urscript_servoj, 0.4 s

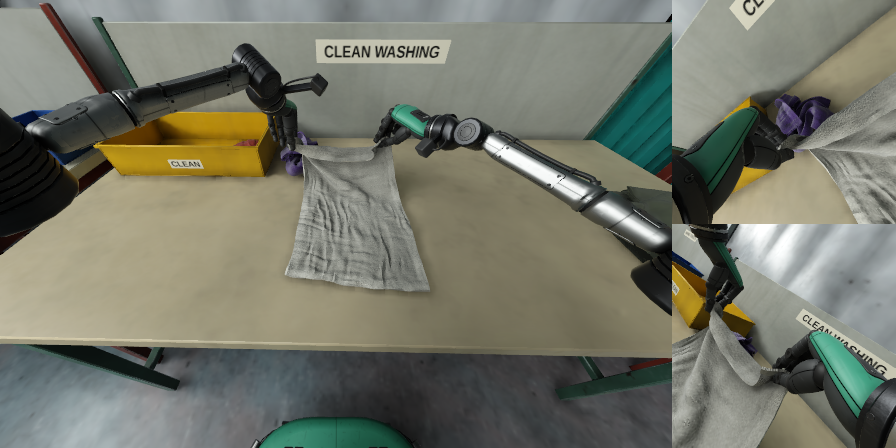R joints 81 43 -66 77 96 -19 -23, 737 -117 966, 51 41 -76, 60 46 65, 0, tips 16 37 126, 25 51 126, 4 48 126, -12 47 122, -28 49 109. L joints 107 25 -93 64 66 -60 46, 738 115 954, 9 0 -100, -100 1 -9, 0, tips 15 -38 125, 19 -53 126, 4 -49 126, -12 -47 122, -28 -49 109. Torso joints 185. Base. Head 0 34. Camera 175 0 1230, 70 0 -72, 0 -100 0
servoj([1.4056, 0.7464, -1.1596, 1.3513, 1.6806, -0.3313, -0.3990]) # right
rq_move(255) # right
set_thumb([0.016, 0.037, 0.126]) # right
set_index([0.025, 0.051, 0.126]) # right
set_middle([0.004, 0.048, 0.126]) # right
set_ring([-0.012, 0.047, 0.122]) # right
set_little([-0.028, 0.049, 0.109]) # right
servoj([1.8733, 0.4306, -1.6172, 1.1137, 1.1537, -1.0461, 0.8012]) # left
rq_move(255) # left
set_thumb([0.015, -0.038, 0.125]) # left
set_index([0.019, -0.053, 0.126]) # left
set_middle([0.004, -0.049, 0.126]) # left
set_ring([-0.012, -0.047, 0.122]) # left
set_little([-0.028, -0.049, 0.109]) # left
set_torso([0.185])
set_base([0.000, 0.000, 0.0000])
set_head([0.0015, 0.6010])

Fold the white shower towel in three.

servoj([1.4091, 0.7195, -1.1615, 1.3091, 1.6748, -0.3346, -0.4112]) # right
set_thumb([0.017, 0.063, 0.116]) # right
set_index([0.020, 0.037, 0.120]) # right
set_middle([0.005, 0.042, 0.123]) # right
set_little([-0.028, 0.050, 0.109]) # right
servoj([1.8585, 0.4088, -1.6153, 1.0694, 1.1461, -1.0227, 0.7869]) # left
set_thumb([0.018, -0.063, 0.115]) # left
set_index([0.020, -0.037, 0.120]) # left
set_middle([0.005, -0.041, 0.122]) # left
set_base([0.000, 0.000, -0.0002])
